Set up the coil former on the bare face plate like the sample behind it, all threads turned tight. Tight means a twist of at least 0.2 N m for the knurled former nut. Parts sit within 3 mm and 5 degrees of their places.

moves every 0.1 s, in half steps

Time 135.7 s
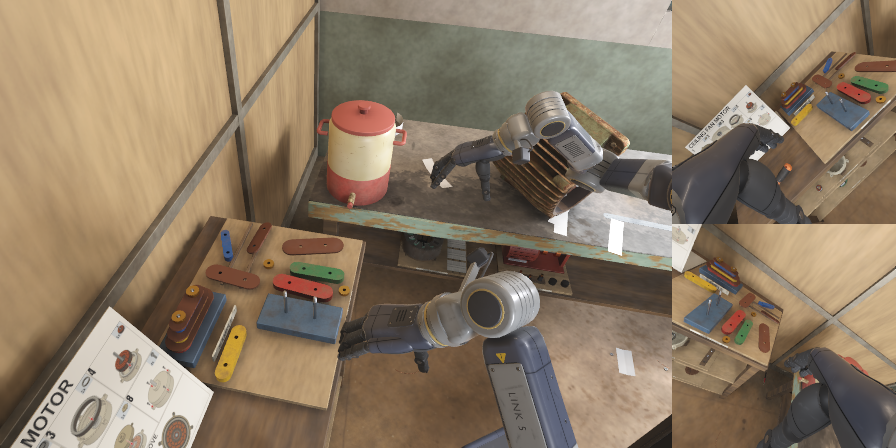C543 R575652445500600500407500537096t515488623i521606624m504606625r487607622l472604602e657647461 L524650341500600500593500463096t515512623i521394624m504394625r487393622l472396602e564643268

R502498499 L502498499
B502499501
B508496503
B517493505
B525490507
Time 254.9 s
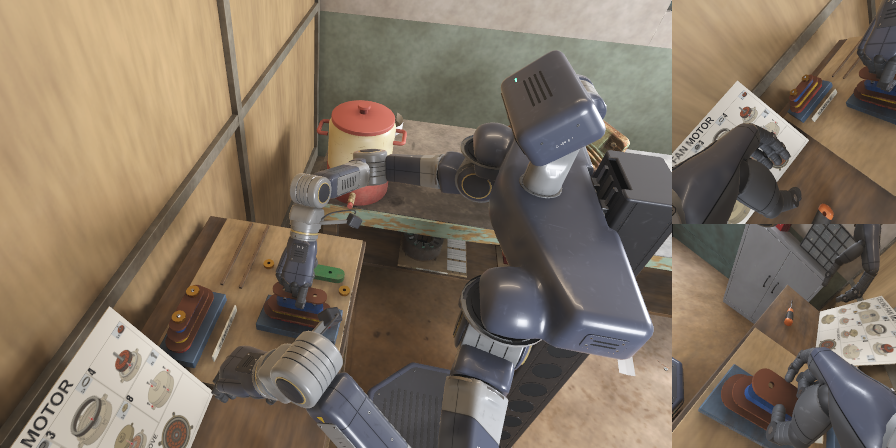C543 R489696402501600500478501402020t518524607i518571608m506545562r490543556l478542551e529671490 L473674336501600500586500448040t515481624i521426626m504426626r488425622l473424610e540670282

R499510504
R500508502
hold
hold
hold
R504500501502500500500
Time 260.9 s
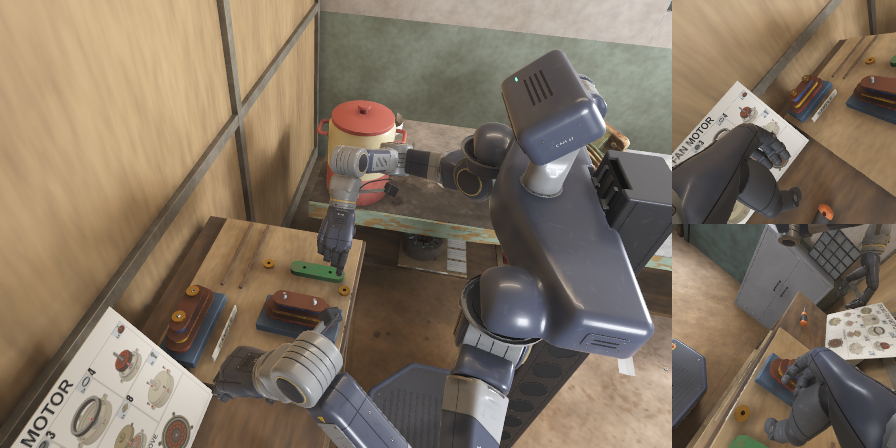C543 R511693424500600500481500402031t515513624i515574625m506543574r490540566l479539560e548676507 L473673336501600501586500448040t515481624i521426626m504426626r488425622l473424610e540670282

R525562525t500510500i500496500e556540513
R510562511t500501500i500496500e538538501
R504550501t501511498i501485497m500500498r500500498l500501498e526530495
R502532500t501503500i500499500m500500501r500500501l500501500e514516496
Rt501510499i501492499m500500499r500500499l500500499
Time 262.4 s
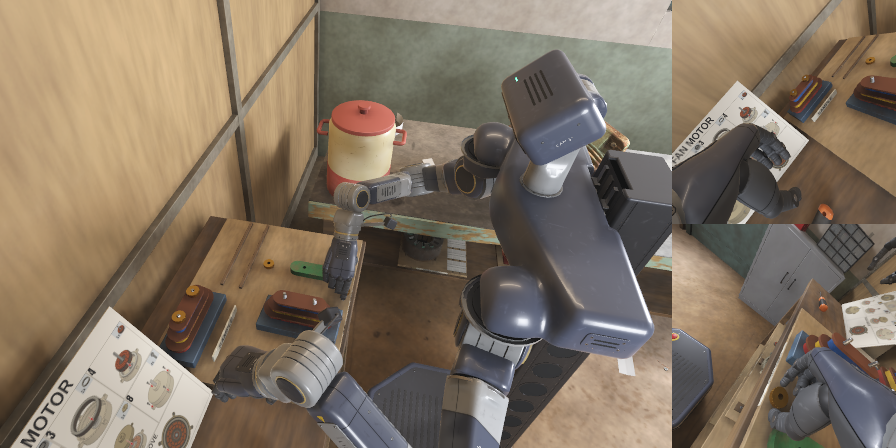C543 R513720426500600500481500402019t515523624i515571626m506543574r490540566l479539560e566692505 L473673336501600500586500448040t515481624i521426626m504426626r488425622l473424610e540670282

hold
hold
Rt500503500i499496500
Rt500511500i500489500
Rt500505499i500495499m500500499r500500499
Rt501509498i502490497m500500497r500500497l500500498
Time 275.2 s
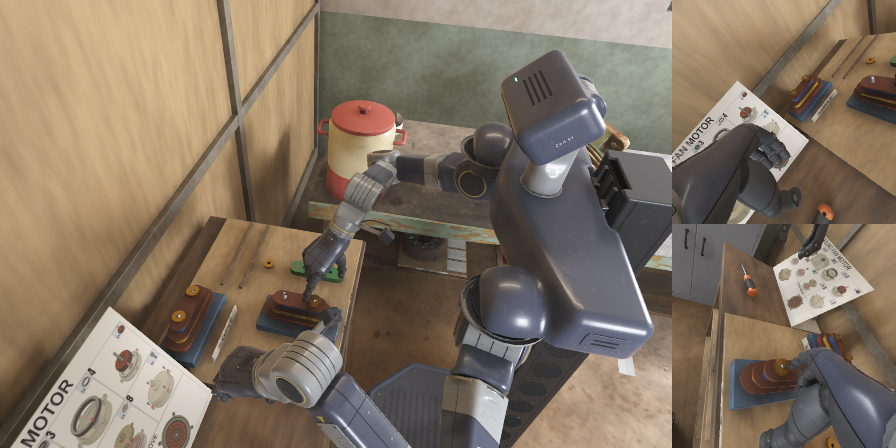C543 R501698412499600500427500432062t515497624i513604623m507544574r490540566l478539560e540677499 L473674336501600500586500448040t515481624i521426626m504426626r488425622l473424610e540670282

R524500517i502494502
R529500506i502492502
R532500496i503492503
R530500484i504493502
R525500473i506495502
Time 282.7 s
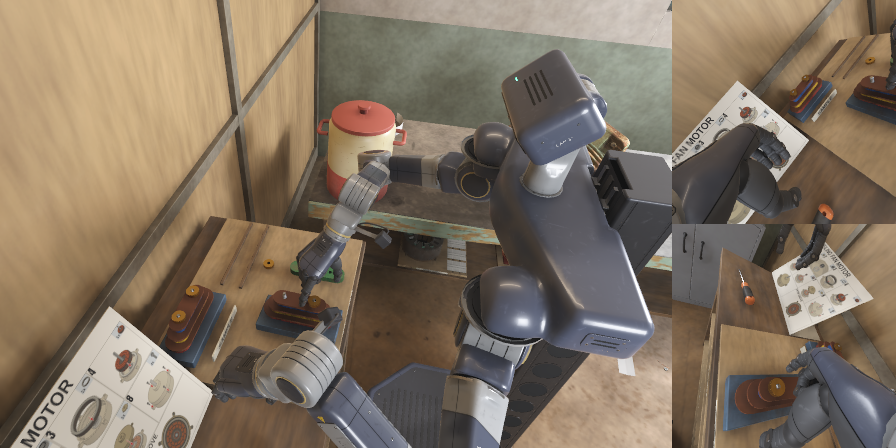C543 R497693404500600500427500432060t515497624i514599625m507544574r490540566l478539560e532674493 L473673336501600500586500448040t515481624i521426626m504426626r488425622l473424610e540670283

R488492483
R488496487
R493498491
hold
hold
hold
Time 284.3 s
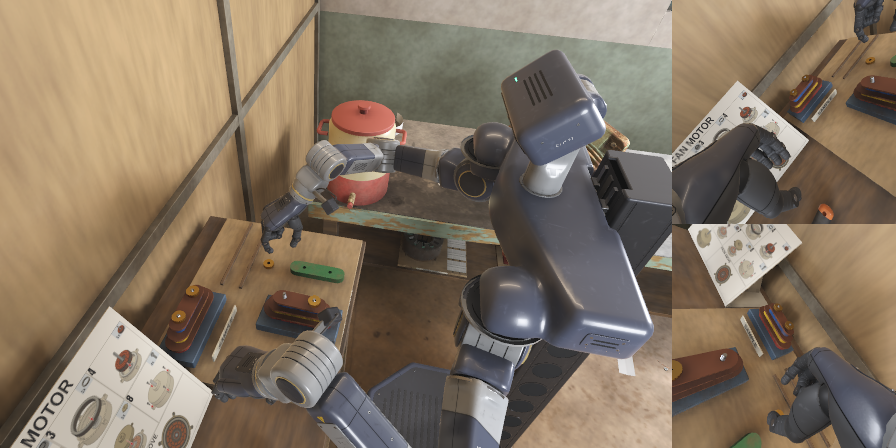C543 R472687433500600500406500466023t515520624i515573625m507544573r490540566l479539559e537668501 L473673336501600500586500448040t515481624i521426626m504426626r488425622l473424610e540670282

R453518571500530502500t500501500i500499500
R462538562500530500500t501507499i501493499m500500498r500500499l500500499
R475558540500524500500t500501500i500498500m499500500r500499500l499500500
R488572520500518502500t500506499i500493499m500500498r500500499l500500499e516532496
R499564506502512502500t499497501i499503501m500500501r500500501l500500501
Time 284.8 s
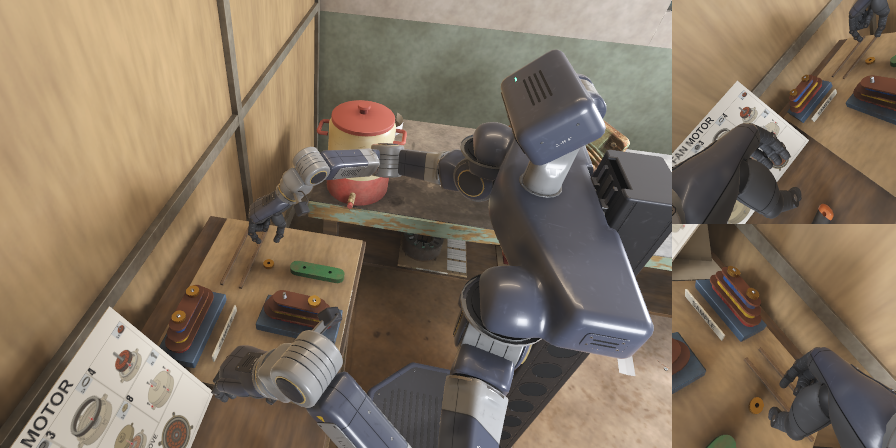C543 R463700447500600499401500490016t515525624i516568625m506544573r490540566l478539559e542675502 L473673336501600500586500448040t515481624i521426626m504426626r488425622l473424610e540670282

R502544502502508500500t500498501
R502520500
R502506500
hold
hold
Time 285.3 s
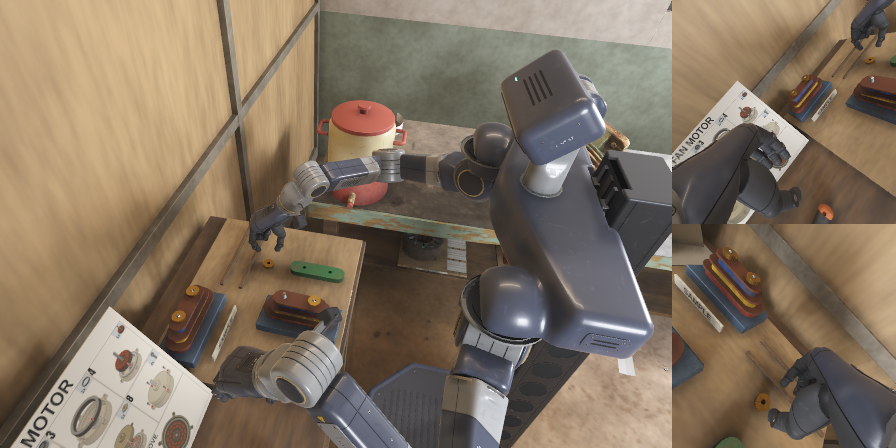C543 R463706447500600500400500493020t515523625i515571626m506544574r490540566l478539560e543678502 L473673336501600500586500448040t515481624i521426626m504426626r488425622l473424610e541670282

R504520499
R502544498498500502500
R502554498
R502552500e514520496
R502538502
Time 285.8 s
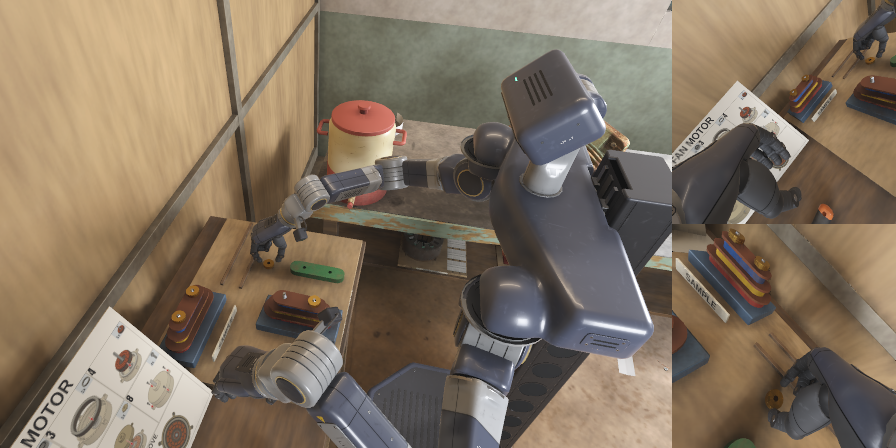C543 R463717446500600499400500493020t515523625i515571626m506544574r490540566l478539560e546683500 L473673336501600500586500448040t515481624i521426626m504426626r488425622l473424610e540670282

R502522502
R502510502
hold
hold
hold
Rt500507500i500493500
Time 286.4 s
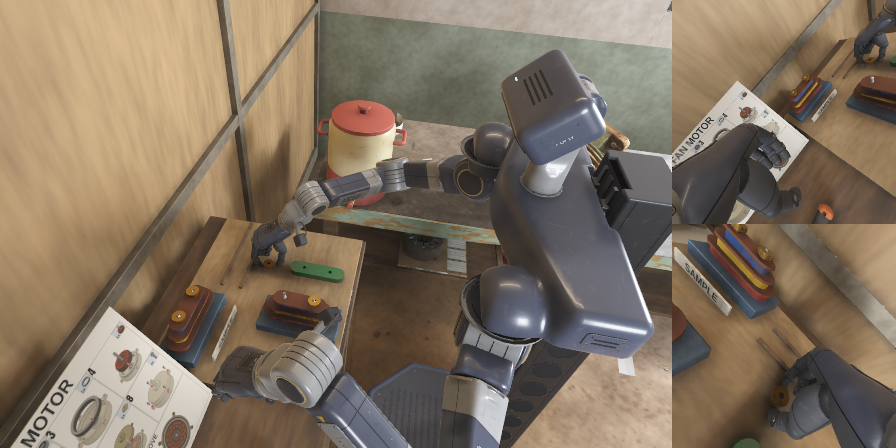C543 R463720446500600499400499493019t515523625i515571626m506544574r490540566l478539560e547684500 L473673336501600500586500448040t515481624i521426626m504426626r488425622l473424610e541670282

hold
Rt500506500i500493500
Rt500503499i500495499
Rt501508497i502490497m500500499r500500498l501500498
R502500500t501514496i502486495m500500497r500500497l501500497
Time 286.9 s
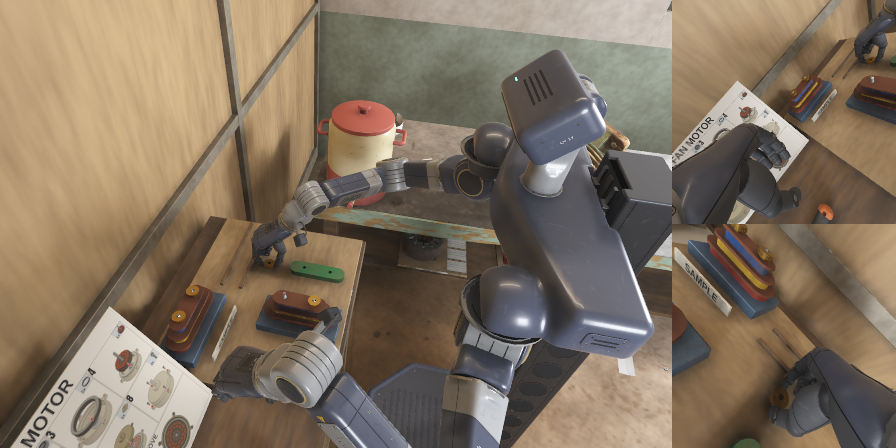C543 R463720446500600499400499493013t515527624i515565626m507544574r490540565l479539559e547684500 L473673336501600500586500448040t515481624i521426626m504426626r488425622l473424610e541670282

Rt501516495i502485495
Ri502486496m500500497r500500497l501500497
Rt502516496i502487496m500500497r500500497
Rt502515496m500500497l501500498
Ri502486496m500500497r500500497l500500498
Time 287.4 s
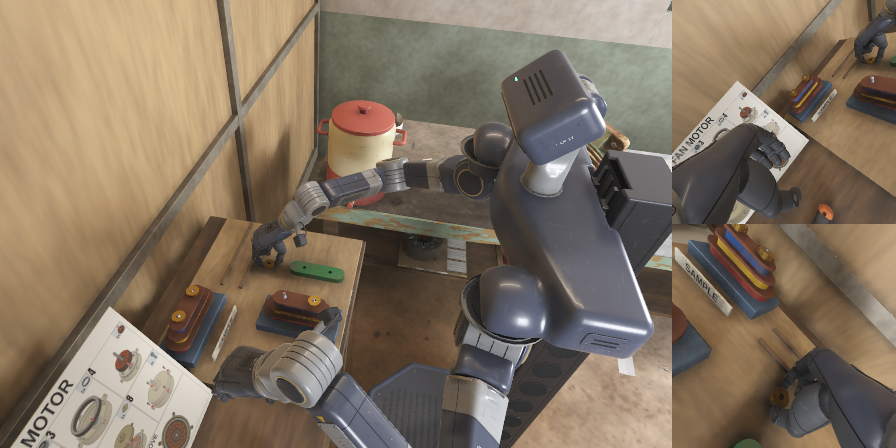C543 R463720446500600499400499493012t515528624i515565625m507544569r490540561l479539555e547684500 L473673336501600500586500448040t515481624i521426626m504426626r488425622l473424610e541670282

R502486502
R502464502m500500497r500500497l500500498
R505444493500496500500
R510432481500490500500m500500497r500501498l500501498
R515434464500484500500e472464502
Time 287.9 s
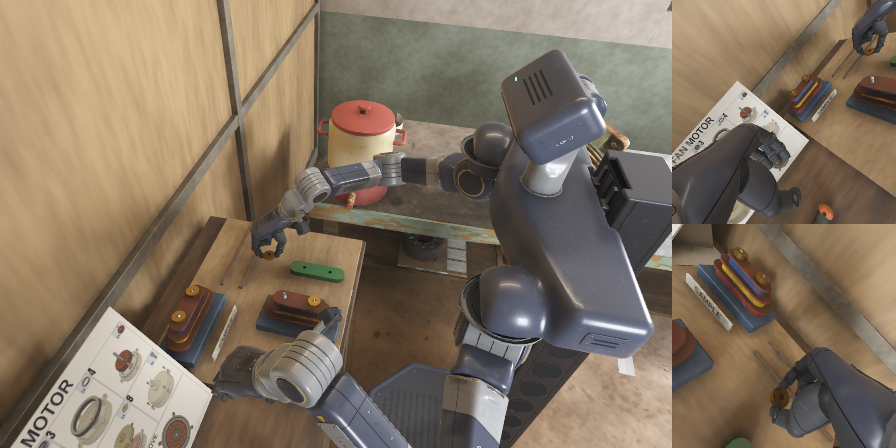C543 R464708443499600499401499488012t515528624i515565625m507544565r490540558l479540552e544680501 L473673336501600500586500448040t515481624i521426626m504426626r488425622l473424610e541670282

R521444447500474500500m500501498
R524454436500468500500m500501498r499501499l500501499
R527456432500466500500
R527458432500466500500
R527458432500466500500r500502499l500501499
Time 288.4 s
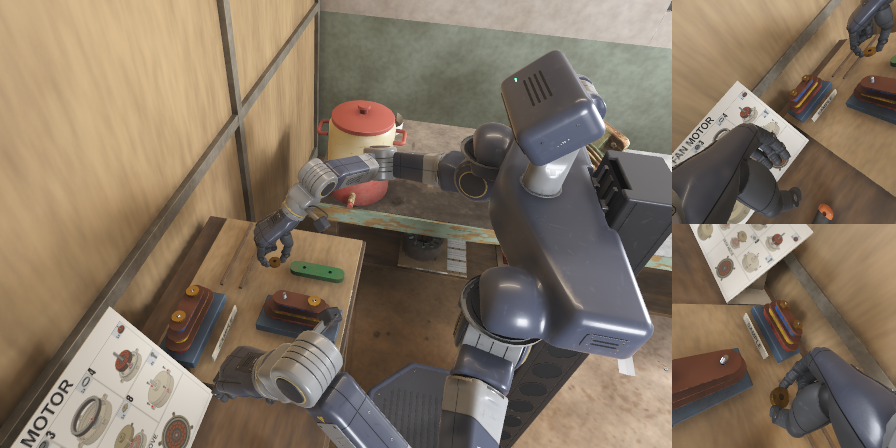C543 R470695425500600500409500459012t515528624i515565625m507545563r490541557l478541551e536673498 L473673336501600500586500448040t515481624i521426626m504426626r488425622l473424610e540670282

R527458432500466500500e469472478
R527460432498468500500e469472476
R524470438498472500500
R519486449500476498500
R517502461500482498500
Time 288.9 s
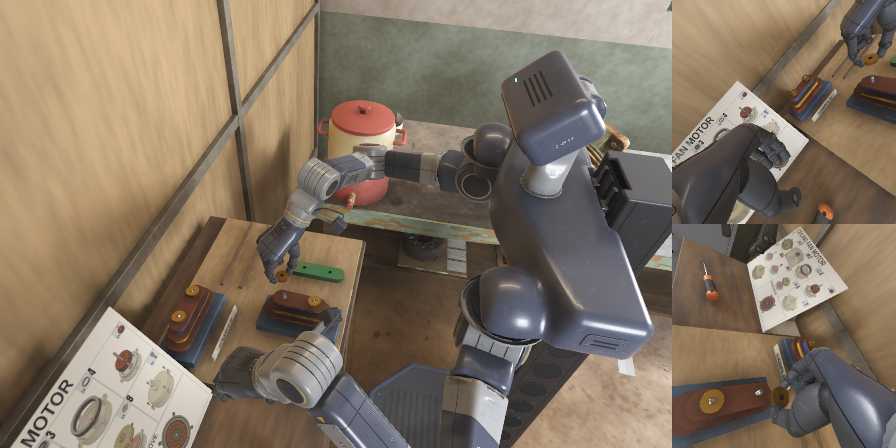C543 R476688408500600500424500435012t515528624i515565625m507545562r490543556l478542550e528667491 L473674336501600500586500448040t515481624i521426626m504426626r488425622l473424610e540670282

R514514470498486500500
R512514480
R507506491
hold
R502500502500498500500
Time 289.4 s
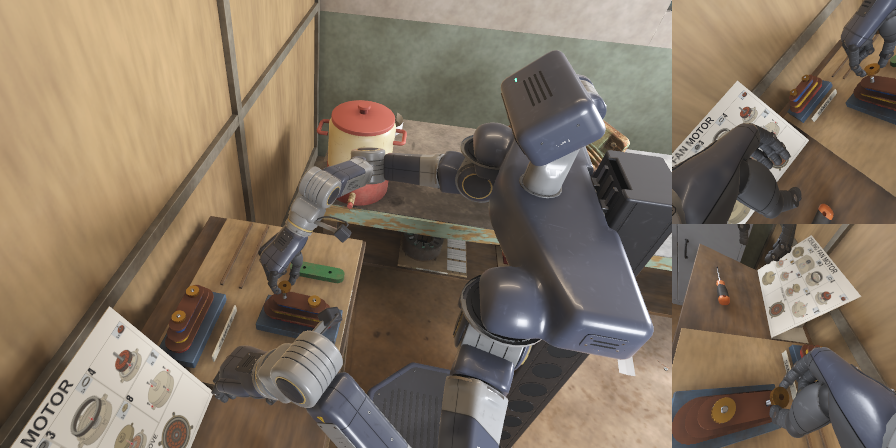C543 R478690404500600499427500432012t515528624i515565625m507545562r490543556l478542550e527669488 L473673336501600500586500448040t515481624i521426626m504426626r488425622l473424610e540670282

hold
hold
R499504504
R499510504
R501512504
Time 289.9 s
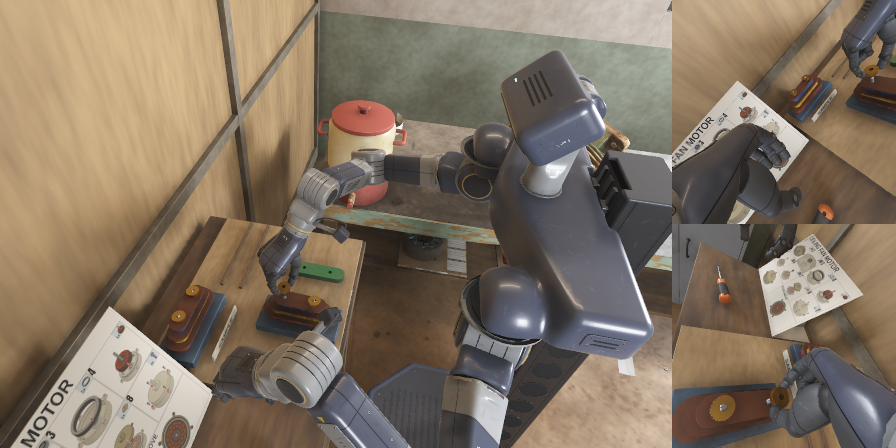C543 R477692404500600499427500431012t515528624i515565625m507545562r490543556l478542550e528670488 L473674336501600500586500448040t515481624i521426626m504426626r488425622l473424610e540670282

R500510502
hold
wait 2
R504500501
R504504501
R504508501
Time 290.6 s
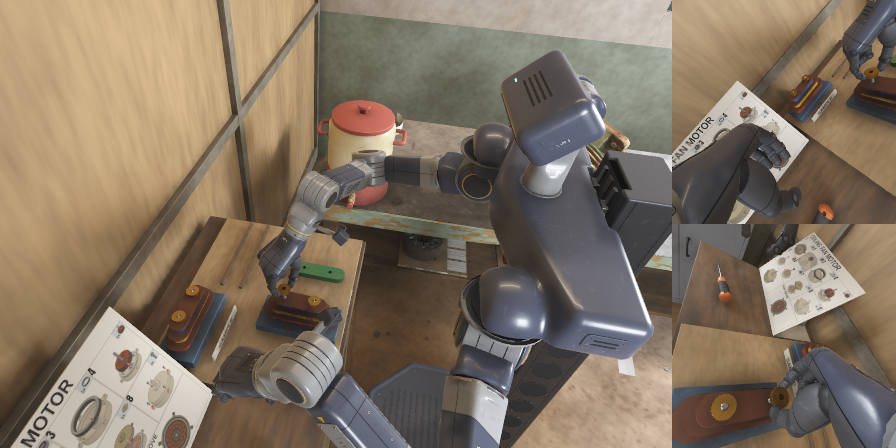C543 R477694404500600499427500431012t515528624i515565625m507545562r490543556l478542550e528671488 L473674336501600500586500448040t515481624i521426626m504426626r488425622l473424610e540670282

R502510502
R502510502
R502508502t503515496
R502508502
R502508502
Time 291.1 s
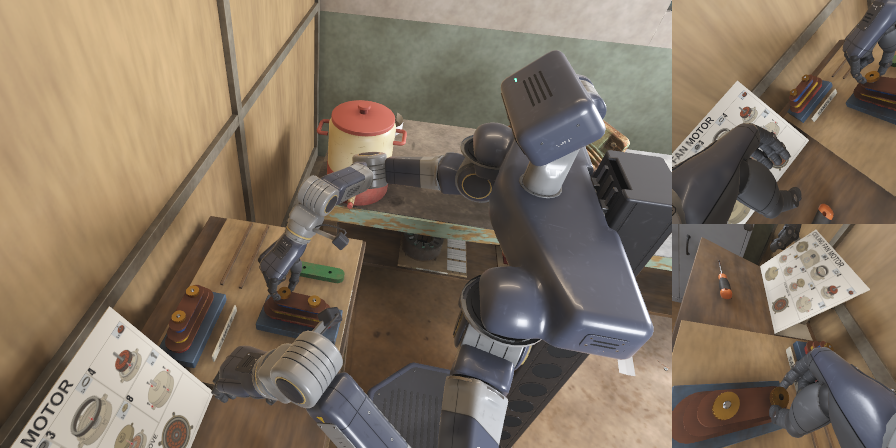C543 R477697404500600499427500431012t516528624i515565625m507545562r490543556l478542550e529673489 L473674336501600500586500448040t515481624i521426626m504426626r488425622l473424610e540670282

R502506502e500496502
hold
hold
hold
Rt501508498i501493498
R503500506t500501500i500500501
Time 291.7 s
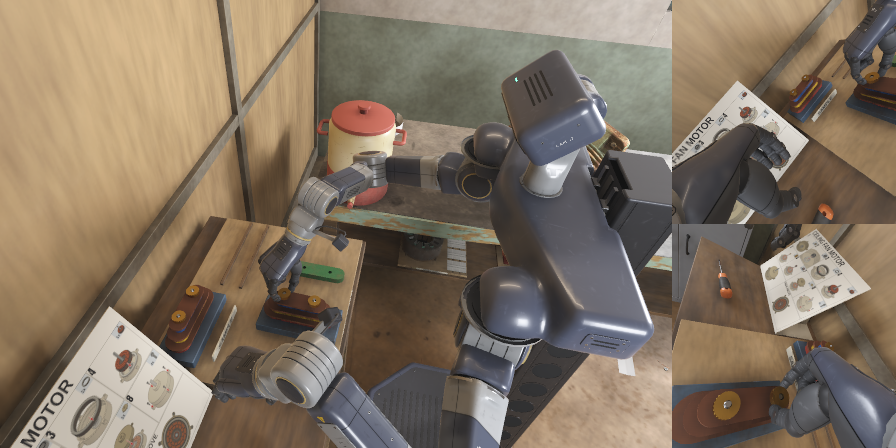C543 R477697404500600499427500431012t516528624i515565625m507545562r490543556l478542550e529672489 L473674336501600500586500448040t515481624i521426626m504426626r488425622l473424610e540670282

R502500518t500498500i500502500
R502500530t500497500i500502500
R509500535t500495500i500501499
R517500536t500492500i501505499m500499503r500499502l500499501
R528498529t499485500i501513498m500499506r500497503l501498505
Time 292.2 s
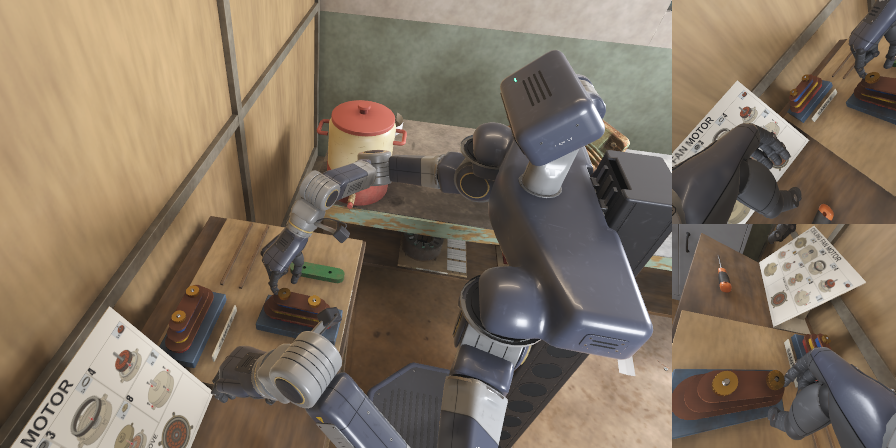C543 R478698411500600499427500432021t516523624i514573626m507545563r490543556l478542551e533674494 L473674336501600500586500448040t515481624i521426626m504426626r488425622l473424610e540670282

R535498518t499478500i502524498r500499505l500499504
R537498503500500500500t499478500i502528497m499500506r500499503l501498506
R537498491i504522498m499500506r500500502
R533498477i505514498r500500502l501499504
R526498470i507503501m500500503r500500502
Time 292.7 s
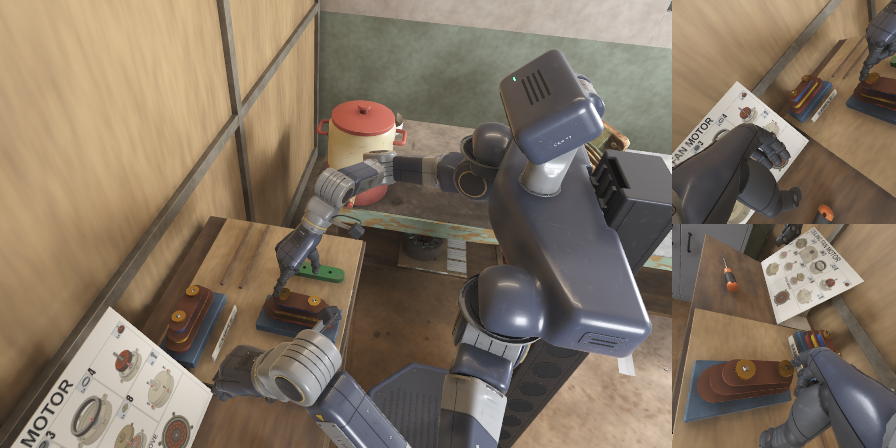C543 R486697413500600499426499433067t515497624i514613620m506544573r490541561l479539558e536676496 L473673337501600500586499448040t515481624i521426626m504426626r488425622l473424610e540670282

R512500472i505493503r500500502e484492488
R497500478i501490504r500500502l500500501
R484500488i498489503r500500502
R479498497i497491502r500500502
R480498505
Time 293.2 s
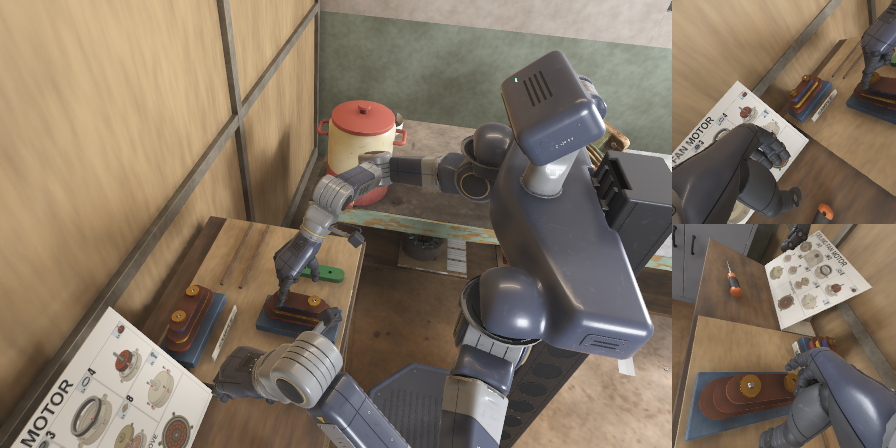C543 R484698407500600499427500432060t515497624i516599625m506544574r490541565l478539560e533674493 L473674336501600500586500448040t515481624i521426626m504426626r488425622l473424610e540670282

R484498514r500499501
R489498524
R496500529
R506500531
R516498530
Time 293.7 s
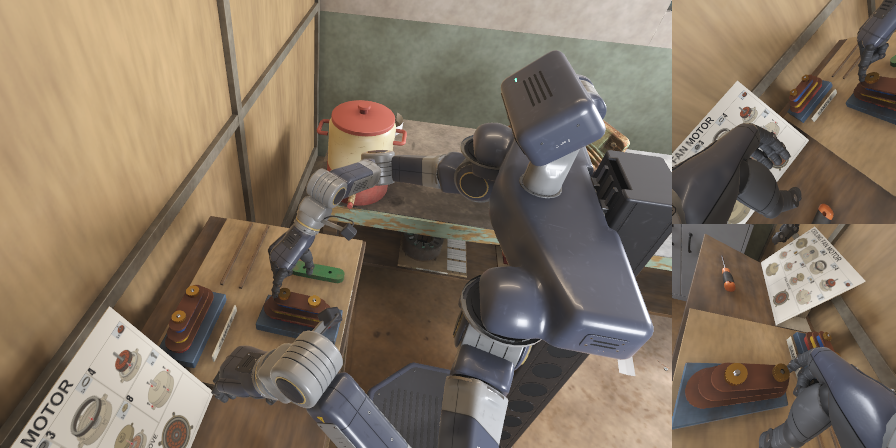C543 R482698413500600499427499432060t515496624i515599625m506544574r490540566l478539560e536675496 L473674336501600500586500448040t515481624i521426626m504426626r488425622l473424610e540670282

R525500523
R532500514
R535500503i502495501e511500511
R533500492
R527500478i504496501
